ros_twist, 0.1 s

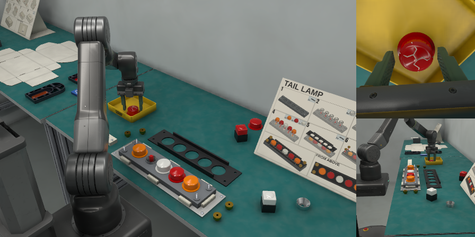R 532 381 34, 0 1 -100, 63 -78 -1, 62. Base. Camera -335 -735 902, 60 58 -55, 69 -73 -2

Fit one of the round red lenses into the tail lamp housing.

twist: {linear: {x: 0.014, y: -0.023, z: 0.087}, angular: {x: 0.00, y: 0.00, z: 0.00}}
gripper: {position: 0.068}
cmd_vel: {linear: {x: 0.000, y: 0.000}, angular: {z: 0.00}}
